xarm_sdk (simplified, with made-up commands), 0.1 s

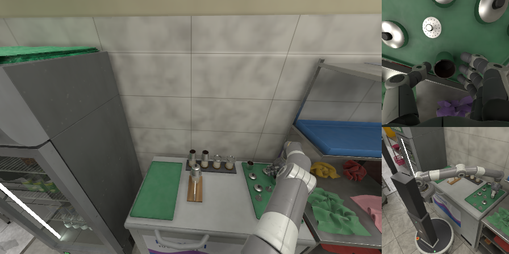R 546 -594 57, 3 0 -100, 100 7 3, 65, tips 0 -45 176, 30 42 178, 0 43 178, -30 43 178. Base. Camera 28 138 902, 83 -17 -54, -20 -98 0
arm.set_servo_cartesian([546.1, -594.4, 56.9, 178.5, 0.2, 94.2])
arm.set_gripper_position(360)
arm.move_thumb(0.0, -45.4, 175.7)
arm.move_index(30.3, 42.2, 177.9)
arm.move_middle(0.0, 42.5, 177.8)
arm.move_ring(-30.3, 42.7, 178.2)
base.move(0.0, 0.0, 0.0)

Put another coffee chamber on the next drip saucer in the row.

arm.set_servo_cartesian([545.3, -594.4, 56.5, 178.5, 0.2, 94.2])
arm.set_gripper_position(333)
arm.move_thumb(0.0, -41.4, 175.7)
arm.move_index(30.3, 38.2, 177.9)
arm.move_middle(0.0, 38.5, 177.8)
arm.move_ring(-30.3, 38.7, 178.2)
